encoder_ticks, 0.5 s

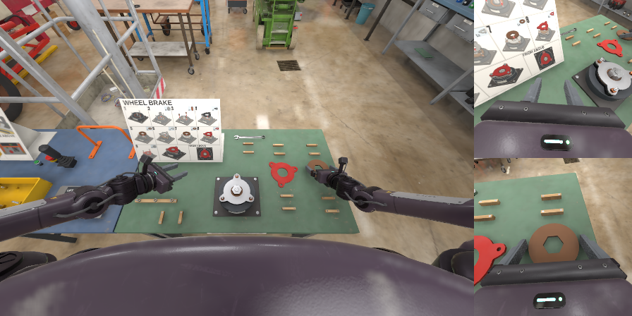R joints 59 70 -121 92 22 -21 -88, 510 -399 15, 77 1 -64, 1 -100 0, 108. L joints 35 87 -84 123 5 -6 -119, 433 226 137, 64 -50 -59, -62 -79 0, 46. Torso joints 890. Base. Head 0 57. Camera 124 0 708, 54 0 -84, 0 -100 0
2720,2842,675,3090,2297,1808,1050,108,2447,3040,1094,3448,2109,1981,697,46,890,0,0,2048,2047,2699

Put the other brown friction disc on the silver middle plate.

2742,2877,682,3138,2272,1808,1028,93,2447,3041,1094,3449,2110,1981,697,46,890,0,0,2048,2047,2699
